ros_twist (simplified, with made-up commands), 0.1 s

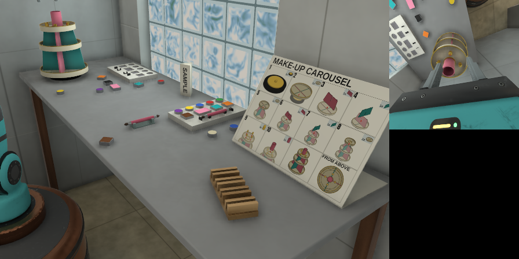R 587 289 355, 0 0 -100, -87 49 0, 58. Base. Camera -443 -1094 516, 76 48 -43, 54 -84 0

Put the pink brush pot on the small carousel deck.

finished: true
